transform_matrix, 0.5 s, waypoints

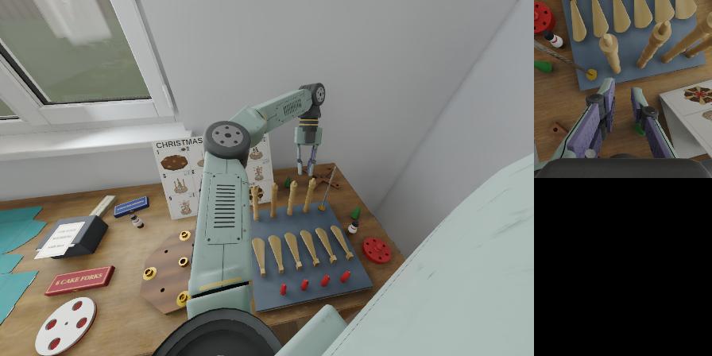R 551 -441 180, -35 26 -90, 60 80 0, 21. Base. Head -35 43. Camera 224 -47 598, 60 -42 -68, -57 -82 0
matrix: -0.716 0.602 -0.353 0.551 0.542 0.798 0.262 -0.441 0.440 -0.004 -0.898 0.180; gripper: 0.021
base: 0.000 0.000 0.000
head: -0.605 0.751

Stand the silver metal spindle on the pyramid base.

matrix: -0.752 0.174 -0.636 0.497 0.132 0.985 0.113 -0.480 0.646 0.002 -0.764 0.117
